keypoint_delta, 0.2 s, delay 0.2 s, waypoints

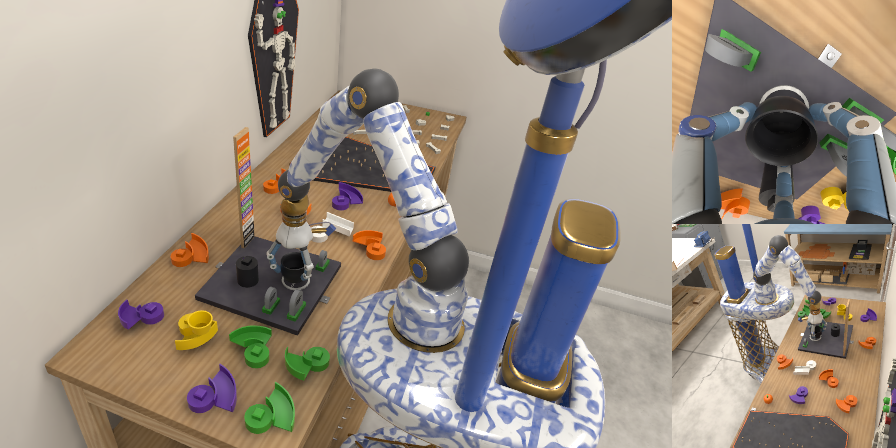R -63 933 1070, 1 100 0, -38 0 -92, 67, tips 0 -43 146, 35 20 146, -36 21 146. Base. Camera 999, 3 59 80, 100 -5 0

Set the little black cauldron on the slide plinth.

R503504498494500487505500514t500513497i482490494m518489495 B500500500
